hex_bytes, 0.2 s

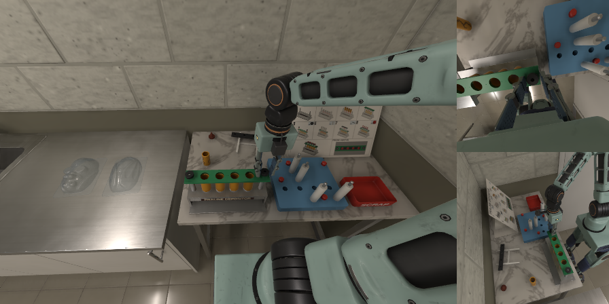R 124 454 335, 0 100 0, 99 0 12, 37. Base. Camera 647, 0 74 68, 100 0 0

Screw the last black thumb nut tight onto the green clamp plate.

8008008007FE80328BBC7800800800
